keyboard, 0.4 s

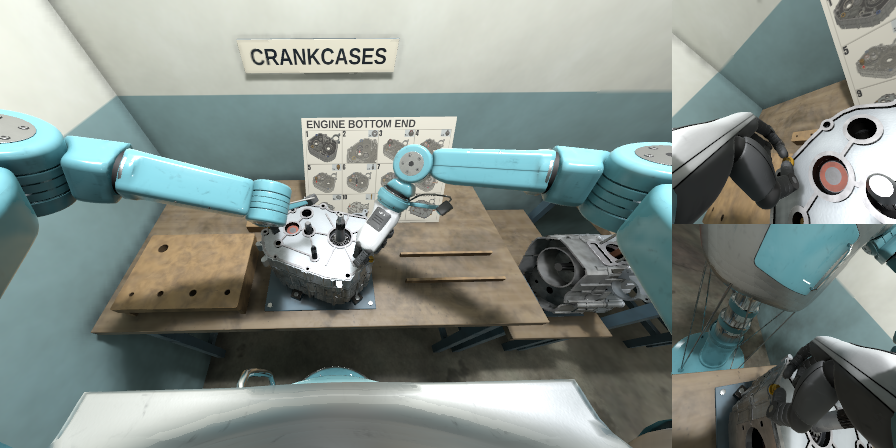R 78 456 256, -1 100 0, -73 -1 -68, 9, tips 18 30 106, 18 64 108, 6 43 74. L -173 467 354, -2 100 5, 66 5 -75, 1, tips 18 -34 106, 20 -56 108, 6 -45 62. Base. Camera 653, 0 79 61, 100 0 0

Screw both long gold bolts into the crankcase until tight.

R> f11 q11 L> x1
